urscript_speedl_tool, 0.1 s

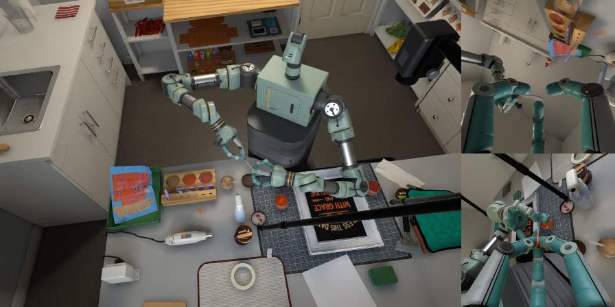R -15 1001 621, 59 59 -56, -46 81 37, 0, tips 0 -8 146, 7 4 146, -6 4 147. L 24 1053 572, -94 13 33, -8 83 -56, 29, tips 0 22 132, 20 -11 132, -20 -11 133. Base. Camera 1280, -6 84 53, 100 7 0

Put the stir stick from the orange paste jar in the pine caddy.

speedl(in_tool([0.000, 0.000, 0.000, 0.00, 0.00, 0.00]), a=5) # right
rq_move(255) # right
set_thumb([0.000, 0.000, 0.000]) # right
set_index([0.000, 0.000, 0.000]) # right
set_middle([0.000, 0.000, 0.000]) # right
speedl(in_tool([0.005, 0.002, -0.073, 0.00, 0.00, 0.00]), a=5) # left
rq_move(202) # left
set_thumb([0.000, 0.000, 0.000]) # left
set_index([-0.002, -0.008, 0.009]) # left
set_middle([0.000, 0.000, 0.000]) # left
set_base([0.000, 0.000, 0.00])
